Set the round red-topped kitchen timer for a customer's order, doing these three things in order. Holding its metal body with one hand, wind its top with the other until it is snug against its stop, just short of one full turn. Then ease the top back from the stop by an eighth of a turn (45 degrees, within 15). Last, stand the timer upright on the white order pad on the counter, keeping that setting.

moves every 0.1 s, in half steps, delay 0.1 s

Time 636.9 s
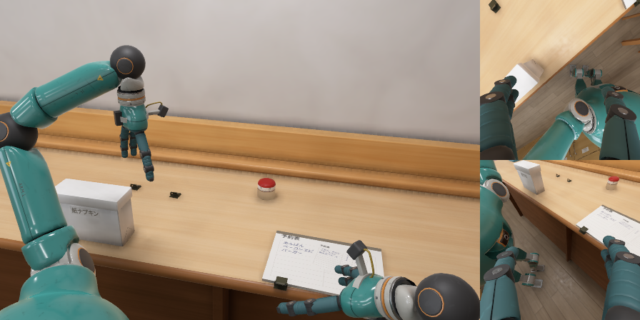C526 R532627372449557565581505559126t500425646i512574647m488574647e549648285 L438601449501600501553500415126t500575645i512426647m488426647e373581440

hold
R500494500 L500494500
R498478499e499484504 L498480499e498484500
R498460499501500498500e497466505 L495464497501500498500e494468501
R498448499e495454505 L495450497e496458501
R498448499e495454505 L498450499e500456500
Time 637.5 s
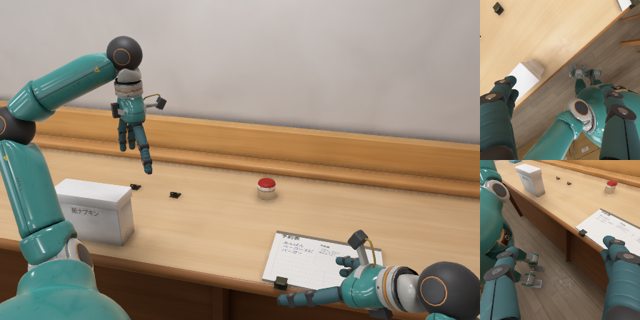C526 R532620372450557565581504559126t500425646i512574647m488574647e549644286 L437595449502600501553500415126t500575645i512426647m488426647e373577440

R500454500e493456504 L500454500e500456502
R500458500e492456502 L500458500e499456504
R500460500e490458500 L500458500e497458507
R502466501e487460499 L502464501e500462516
R505482503e487470497 L505480503e498464517
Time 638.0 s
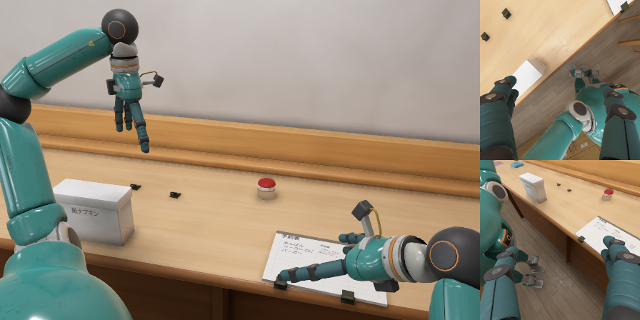C526 R531607372450557565581504559126t500425646i512574647m488574647e547632287 L437582448502600501553500415126t500575645i512426647m488426647e373565440

R505500503499500502500e491492498 L507498504499500502500e501482512
R502506501 L505504503
hold
hold
hold
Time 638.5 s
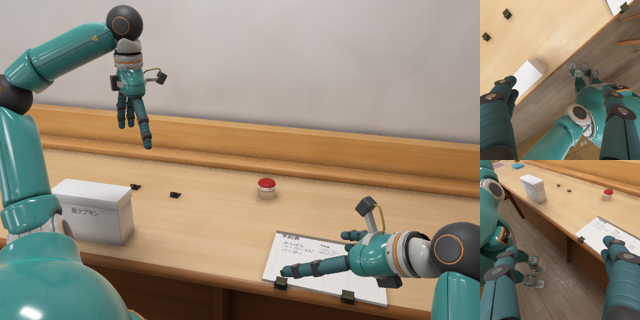C526 R532607373449556565581505559126t500425646i512574647m488574647e545629286 L438582449501600501553500415126t500575645i512426647m488426647e373561443

L490498509500494498500t500495500i500505500m500505500
L480502521501488496500t500488500i500512500m500512500e479512505
L466506541499478488500t500488500i500512500m500512500e460528515
L457510555496468482500t500490500i500511500m500511500e451546528
L460516565493462477500t500493500i500511500m500511500e452564542
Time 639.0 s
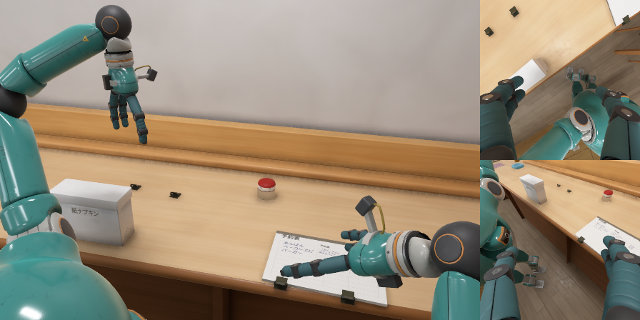C526 R532607372449556565581505559126t500425646i512574647m488574647e545628286 L432582455507600500563496423109t500564646i512438647m488438647e368564445

L469520569492460475500t500494500i500504500m500504500e454562533
L483526570487460472500t500495500i500504500m500504500e457554520
L493530567483460469500t500496500i500499500m500499500e458546506
L504534569480460468500t500498501i500507500m500507500
R500500500 L514538569476460469500t500499500i500504500m500504500
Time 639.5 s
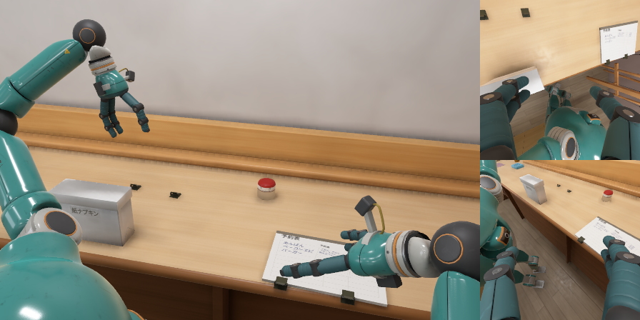C526 R532607372449556565581505559126t500425646i512574647m488574647e545628286 L427589474535594495582467453094t500556646i512444647m488444647e356580452

L528540567472462468500t500498500
L537544563468464468500t500491499i500505500m500505500
L547546561465464471500t500499499i500499500m500499500
L555546559463466472500t500497500i500504500m500504500
L563548557461468474500t500503500i500498500m500498500
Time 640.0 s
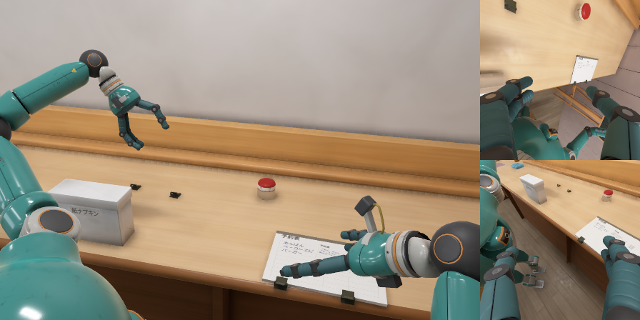C526 R532607372449556565581505559126t500425646i512574647m488574647e545628286 L438600492563576486577436497084t500551646i512450647m488450647e351585452

L568550554460468478500
L573552551459470481500
L580552551457470483500
L586552550456468488500
L591554547455468494500
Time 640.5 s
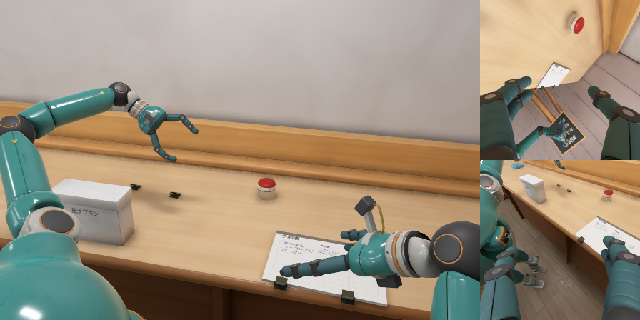C526 R532607372449556565581505559126t500425646i512574647m488574647e545628286 L458613506581555481557431544087t500553646i512449647m488449647e359590462

L592552542457466500500
L594552542459464508500
L593548538462462513500
L592546534465458518500
L585540532469456524500e575520524
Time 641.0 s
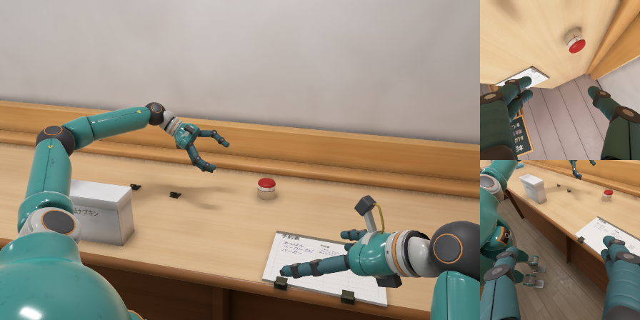C526 R532607372449557565581505559126t500425646i512574647m488574647e545628286 L483628518584553488538459583087t500553646i512449647m488449647e377602475

L578536527473454527500
L573530522478452530500
R500500500 L564532520481450531500
L557526517482446529500
L553522516485444526500
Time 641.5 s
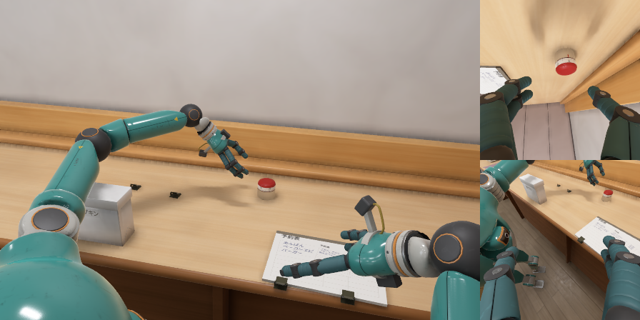C526 R532607372449556565581505559126t500425646i512574647m488574647e545628286 L503638526569572507504487599087t500553646i512449647m488449647e399605480

L544520514486446520500
L531516511486452511500
L518512508489464505500
L509508504491476498500
L505504503495486497500
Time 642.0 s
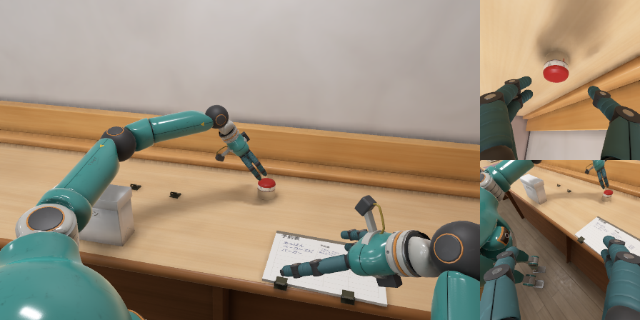C526 R532607372449556565581505559126t500425646i512574647m488574647e545628286 L512642529553582522464498593087t500553646i512449647m488449647e416603478

hold
hold
hold
L505510497t500496500i500501500m500501500
L515524494t500492500i500504500m500504500
L526544498t500495500
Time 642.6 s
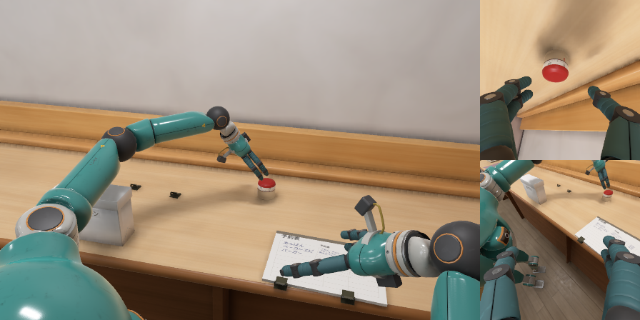C526 R532607372449556565581505559126t500425646i512574647m488574647e545628286 L513643529553581523460500592087t500552646i512449647m488449647e417603478

L533556503t500497500i500504500m500504500
L532556505i500504500m500504500
L524546507i500504500m500504500
L513532505t500499500i500505500m500505500
L507520504t500498500i500505500m500505500
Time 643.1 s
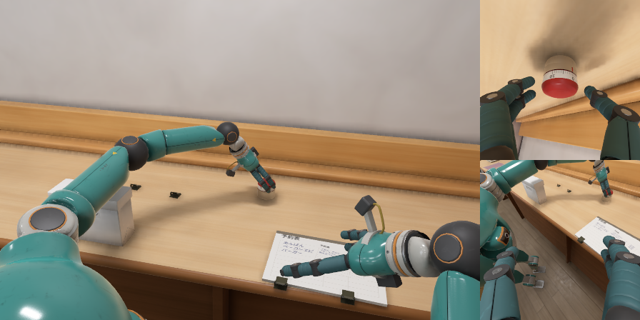C526 R532607372449556565581505559126t500425646i512574647m488574647e545628286 L520656530553581523460500592076t500547646i512454647m488454647e425610478

L505508503t500497500i500505500m500505500
Lt500497500i500505500m500505500
Lt500497500i500505500m500505500
Lt500496500i500505500m500505500
Lt500495500i500505500m500505500
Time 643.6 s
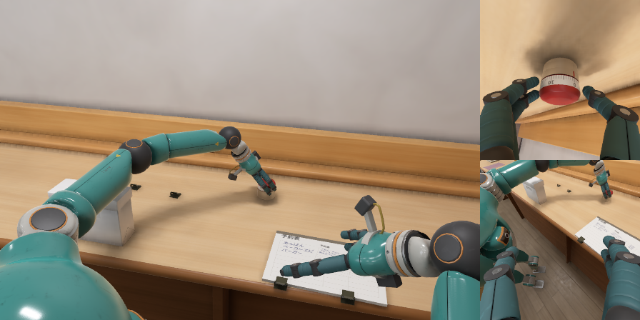C526 R532607372449556565581505559126t500425646i512574647m488574647e545628286 L521659530553581523460500592066t500544646i512461647m488461647e427611477

Li500505500m500505500
Lt500495500i500505500m500500499
Lt500500499i500501500m500499500
Rt500504500i500496500m500496500 L500498500t500491499i500506499m500507499
R501502506504498499500t500512500i500488500m500488500 L499488496t500482496i500513497m500515497
R503504514512498497500 L501474487500500498500t500475494i500519495m500519496
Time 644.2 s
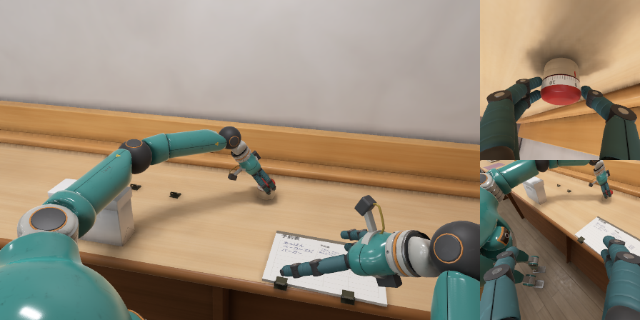C526 R532607372449556565581505559126t500426646i512573647m488573647e545628286 L521659531553581523460500592058t500540645i512465647m488464647e427611477

R503510524521496493500t500510499i500489499m500489499 L501450471498500499500
R506514536531492491500t500507499i500490499m500490499 L502432454493498497500t500476494i500519496m500519496
R510522545540492487500t500506500i500489500m500489500 L504424437478492493500
R514528552546494485500t500506500i500495500m500495500 L504428427465486490500
R515532554547494483500t500506500i500494500m500494500 L506432419458484489500e483470498
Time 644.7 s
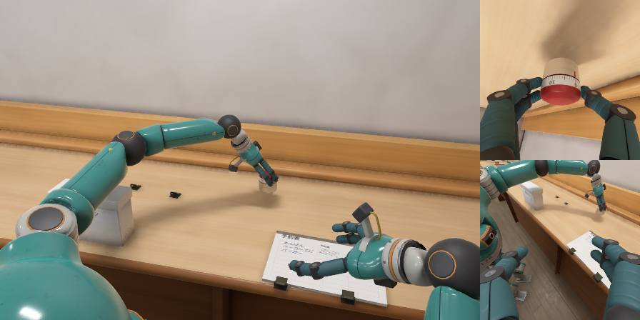C526 R534610381449544574577485562097t500441645i512555646m488555646e544638290 L522645521555581519458508590054t500538645i512467646m488466646e423605477

R515532554547496481500t500507500i500495500m500495500 L507438414459486491500e483472496
R515534556547500481500t500499500i500497500m500497500 L505442408459486491500
R515536556545502481500t500507501i500491500m500491500 L505448406457486493500
R513534555544504479500t500503500i500499500m500499500 L506450404457488493500
R513534555544506477500t500504500 L508456402457488493500
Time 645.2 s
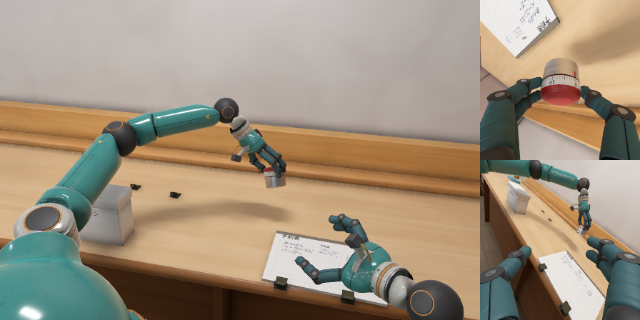C526 R538618396452517586570448549085t500446646i512548647m488548647e538659298 L524629496562579496449544573054t500538645i512467646m488466646e418598477

R511530555544508477500 L508462402458488495500
R509526555544510477500 L509464399458490495500
R505522556544512477500 L509472399456490496500
R501516555542514478500 L510476401456490498500
R496508552538516479500 L510484409457492500500
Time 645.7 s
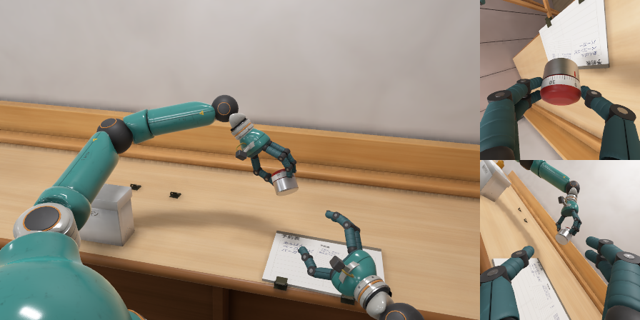C526 R540625411460488591558420516080t500450646i512548647m488548647e526675311 L527619468567569473445571544054t500538645i512467646m488466646e415597477

R494502546534516480500 L512488417461494499500e498502500
R493500539529514483500 L510496430469496499500
R493496530522512489500 L509500442477496499500
R494496520515508492500 L507504459487498499500
R496496511509506496500 L505502476496500499500
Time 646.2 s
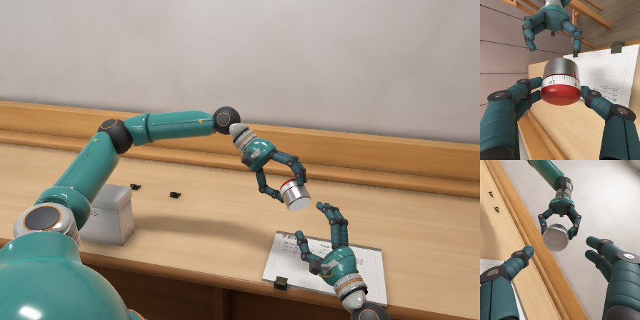C526 R539625423468467589545412483080t500451646i512548647m488548647e514682324 L530616447570557457444581516054t500538645i512467647m488466646e416597477

R497498505 L502502489
hold
R500498500
hold
R499500502t500503500i500497500m500497500
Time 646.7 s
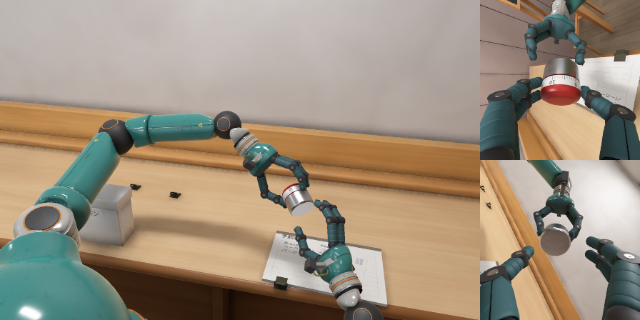C526 R538625425470464588543412479080t500450646i512548647m488548647e512683326 L531617444570556456444582514054t500538645i512467647m488466646e416597477

R496500507t500502500
R493498516502498500500t500508500i500493500m500493500
R490498527t500503500i500497500m500497500
R488496538502500500500t500505500i500495500m500495500
R488494538502500500500t500499500i500499500m500499500
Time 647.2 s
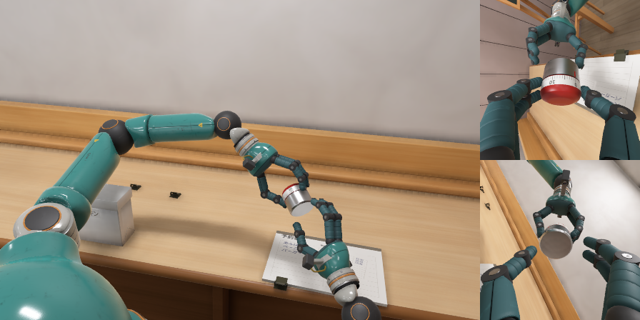C526 R537624428469463587543412478070t500456646i512543646m488543646e512682329 L531617444570556456444582514054t500538645i512467647m488466646e416597477

R489492531502498501500t500503500i500496500m500496500
R490494521502500501500t500511498i500491499m500491499
R494494512t500505500i500495500m500495500
R497496505t500505500i500495500m500495500
Rt500498501i500495501m500500501
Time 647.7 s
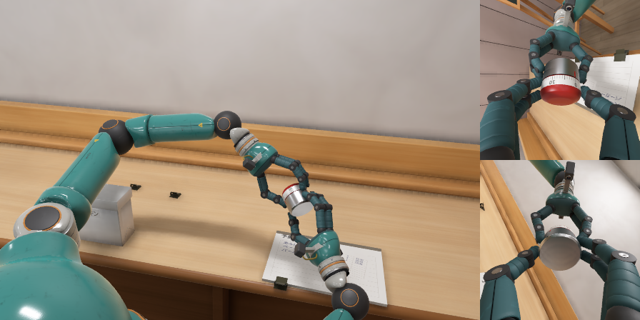C526 R534623435469461587543413477057t500462645i512536646m488536646e510680334 L531616444570556456444582514054t500538645i512467647m488466646e416597477

Rt500499500
Rt500505499i500497500m500497500
Rt500516497i500492498m500490498
Rt500525494i500486496m500483496
Rt500525494i500484496m500483496
Rt500525494i500482496m500482496
Lt500482496i500514497m500515497
L500500500t500494499i500505499m500505499
Lt500501500i500499500m500499500
Lt500502500i500498500m500498500
Lt500503500i500497500m500497500
Lt500504500i500496500m500496500
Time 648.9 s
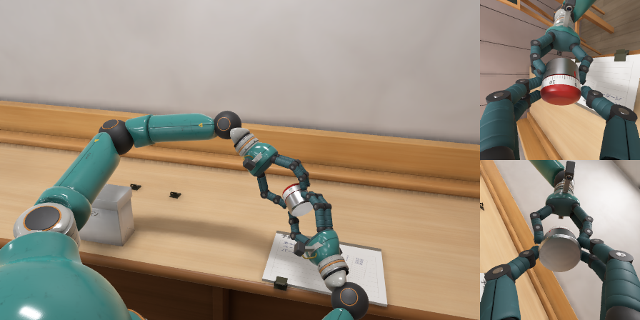C526 R534623436469461587543413477053t500463645i512533646m488534646e510680334 L531616444570556455444582514059t500541645i512464647m488464646e417597477

Lt500505500i500493500m500494500
Lt500502500
Li500496500m500497500
hold
L500500500498500500500
L500500500491502504500
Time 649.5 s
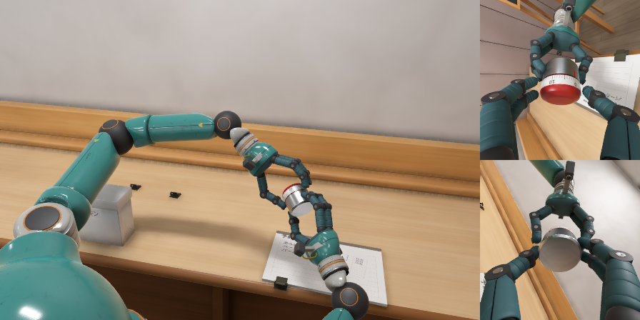C526 R534623435469461587543413477053t500463645i512533646m488534646e510680334 L531616444570556455444582514068t500544645i512458647m488458646e416597477

L500500502484506510500
L503500503471510517500
L503500505460514524500
L503502505456516531500
L501502504456518533500
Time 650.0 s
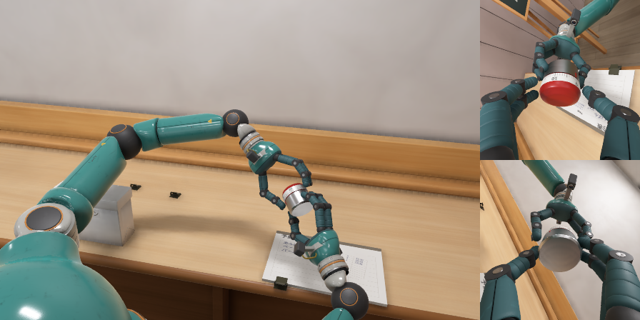C526 R534623435469461587543413477053t500463645i512533646m488534646e510680334 L531617444560552439435576502068t500544645i512458647m488458646e423601477

L503502503461518534500
L503500503465516533500t500495500i500504500m500504500
L502500501473514527500i500505500m500505500
L500502502484510518500t500495500i500505500m500505500
Lt500495500i500505500m500505500
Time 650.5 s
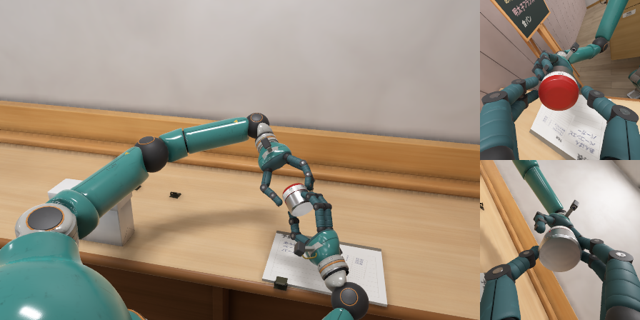C526 R534623436469461587543413477053t500463645i512533646m488534646e510680334 L531617445534540415415552490063t500541645i512460647m488461646e441607471

Lt500495500i500505500m500500501
L498500499500500500500t500495500i500505500m500499500
Lt500499500i500501500m500501500
Lt500492499i500507499m500509499
Lt500483496i500514497m500517497
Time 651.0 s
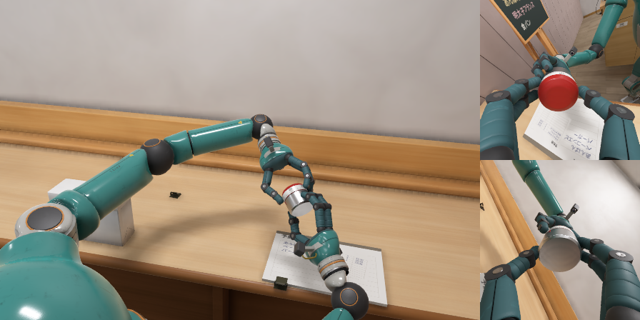C526 R534623435469461587543413477053t500463645i512533646m488534646e510680334 L530617444531539413413549490057t500536645i512464647m488461647e443608469

L500500500504506489500t500477494i500519496m500521496
R500500502500498502500 L500500500510512473500
R500500502499498504500 L500500500519522448500t500477494i500519496m500521496
R500498500497498507500 L500500500526534426500
R500500500497496507500 L500500500529540413500
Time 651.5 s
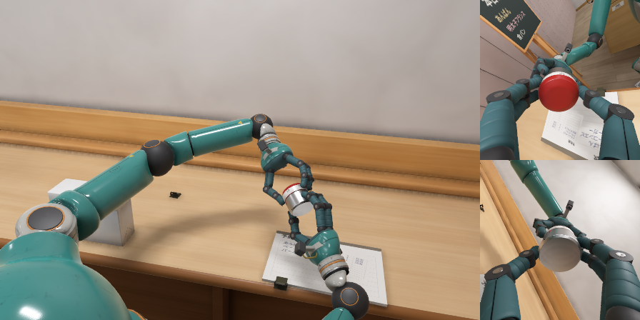C526 R534623436469461587545414477053t500463645i512534646m488534646e510680334 L530617445531539413430571507053t500535645i512466646m488463647e443608469

R500500500498496509500 L502500500530540409500m500520496
R500500500496496509500 L502498500530540409500
R498502500496496507500 L500498498530542409500
R498502500497496507500 L500496498530542409500
R498502500498496509500 L500496498530542407500
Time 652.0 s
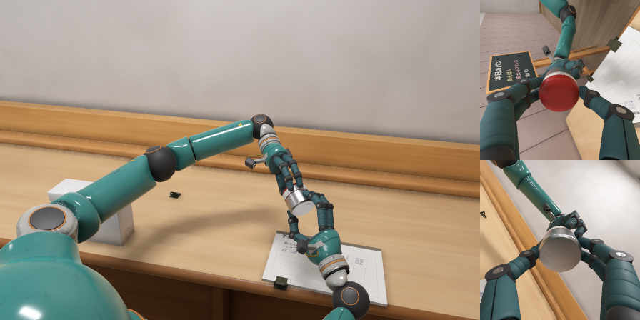C526 R534622435468461587551416481053t500464645i512534646m488534646e511680334 L531617445531539413513588545053t500536645i512467646m488464647e445612469

R500504502498496509500 L500496498530542407500
R500504502496498507500 L500496498530542409500
R500504502496498507500 L499496496530542407500
R502504501496496509500 L499496496530542407500
R502506501496496509500 L497496497530544409500
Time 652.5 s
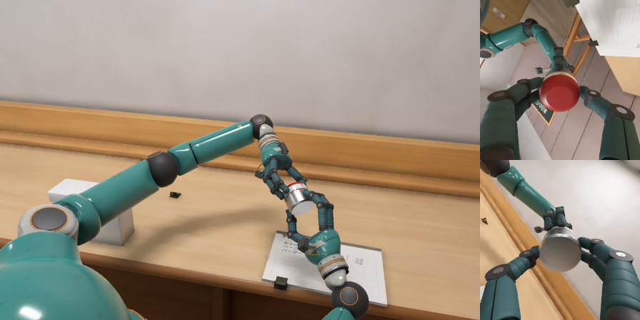C526 R534622435469461586558420485053t500464645i512534646m488534646e511680334 L531617445532539414585528544053t500536645i512467646m488464647e446616469

R502506501496496507500 L497494495530544409500
R504504501496498507500 L497494495530544409500
R505504503496498507500 L497496495532544408500
R505506503496496507500 L497498495532544408500
R505506503496496507500 L497498495532544408500
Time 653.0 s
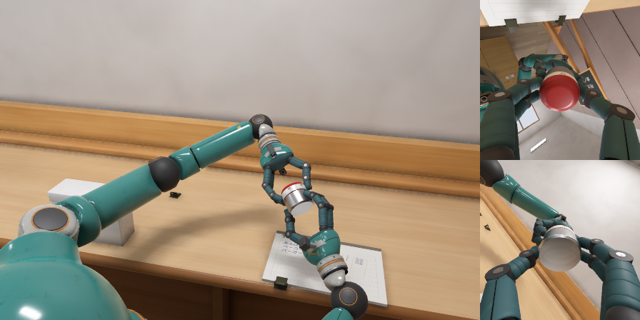C526 R534622435468461586564424489053t500463645i512533646m488534646e511680334 L531617445533539414581442505053t500536645i512467646m488464647e447620468

R505502503496498507500 L497498495532544408500
R504502501496498507500 L495498495533544410500
R506502501496498507500 L497498495533544410500
R506500501496498509500 L497500497533544410500
R506500501496498509500 L497500497532544408500
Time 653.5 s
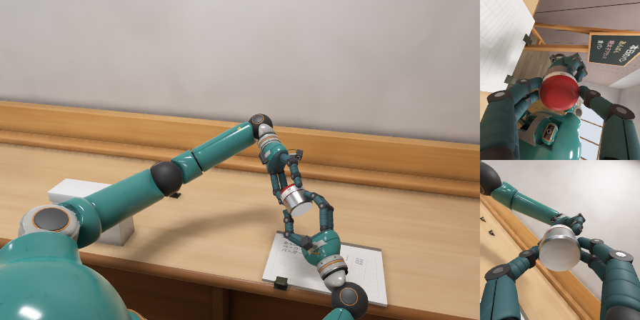C526 R533623435468461586569428493053t500463645i512533646m488534646e511680333 L531617445532539414505408460053t500536645i512467646m488464647e449622467

R506500501498498509500 L497500497532544408500
R506500501498498509500 L497500497530544409500
R506498501498498509500 L497502497531542411500
R506498501497500507500 L498502499528538418500
R504498501497500507500 L496502499526534428500
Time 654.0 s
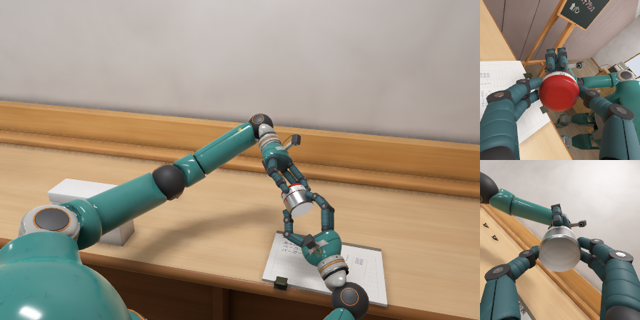C526 R534623436468461586574433498053t500463645i512533646m488534646e512680333 L531617445532539414424456452053t500535645i512466646m488463647e451624466

R504498499499498506500 L498502499521528442500
L498502499516524453500
R502498500499500502500 L498502499511516469500
R502498500 L498502499508510480500
R502498500500500502500 L498502500505508485500
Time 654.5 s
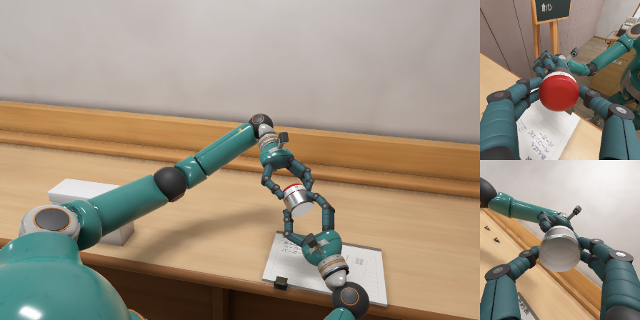C526 R534623436468462587576435500053t500463645i512533646m488534646e512680333 L531617445532539413406501466053t500535645i512466646m488463647e451625465

R502498500501500504500 L500502500505508487500
hold
R502498500 L498500499
L498500499
L498500500501502496500
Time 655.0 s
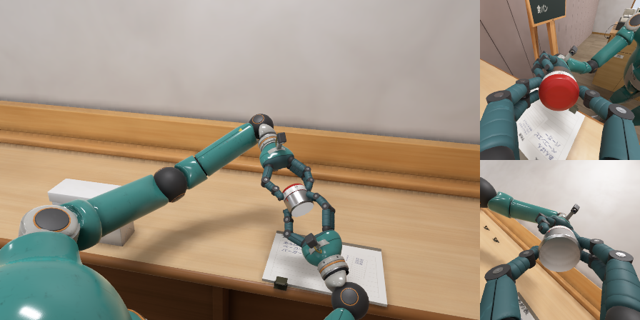C526 R534623436468461587576435499053t500463645i512533646m488534646e512680333 L531617445531539413405508469053t500535645i512466646m488464647e452625465

hold
hold
L500500498496496511500
L498500499490488529500
L498500499483478549500
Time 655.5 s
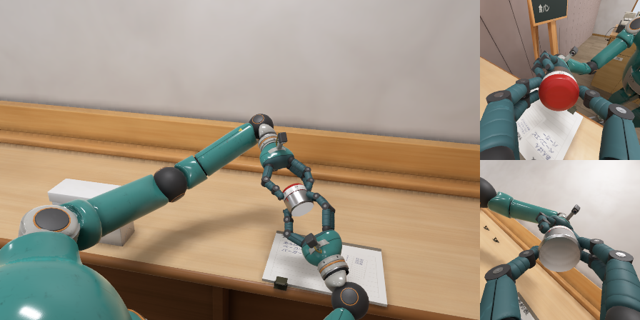C526 R534623436468461587577436499053t500463645i512533646m488534646e512680333 L531617445531539413406502467053t500535645i512466646m488463647e452625465

L498502500477470567500
L498502500474468576500
L498502499476468573500
L498502499482476555500
L498502499488486536500
